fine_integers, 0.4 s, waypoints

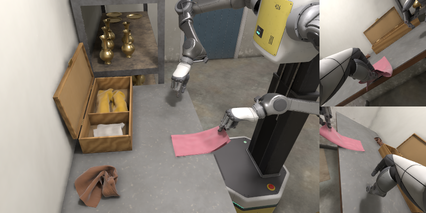R 488 -21 82, 4 6 -100, 67 74 7, 21, tips 14 25 134, 16 77 135, 7 47 80, -11 43 72. L 360 257 69, 46 1 -89, -89 -1 -46, 0, tips 17 -43 135, 18 -59 137, 7 -49 68, -12 -47 60. Base. Camera 710 925 742, -9 -78 -61, -99 12 0
48842,-2086,8196,11161,29169,1125,2072,1439,2514,13411,1608,7674,13534,710,4736,7972,-1069,4323,7175,36023,25711,6869,-19585,19417,-4722,0,1724,-4344,13546,1778,-5911,13663,716,-4878,6755,-1154,-4697,6021,0,0,0

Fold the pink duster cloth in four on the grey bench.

48888,-2068,8181,11160,29168,1106,2108,1467,2501,13413,1602,7670,13519,705,4740,7986,-1070,4364,7174,39588,25747,9395,-20688,20473,-3114,0,2015,-6893,12456,2225,-3147,12465,717,-4900,6763,-1108,-4633,6054,-5,-1,-1
